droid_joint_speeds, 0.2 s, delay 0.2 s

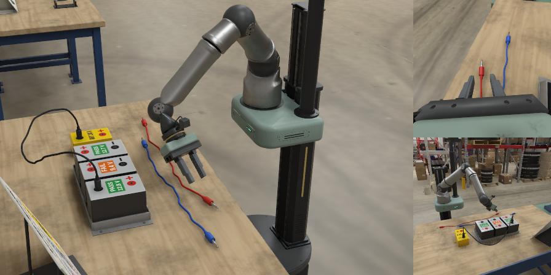R joints -52 48 -28 93 77 67 51, 457 447 922, -27 65 -71, 92 39 0, 35. Torso joints 521. Base. Camera 939 1844 1824, -31 -83 -46, -94 34 0

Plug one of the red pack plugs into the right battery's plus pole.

[0.00, 0.03, 0.05, 0.01, 0.10, -0.05, -0.02, 0.68, 0.000, 0.000, 0.000, 0.00]
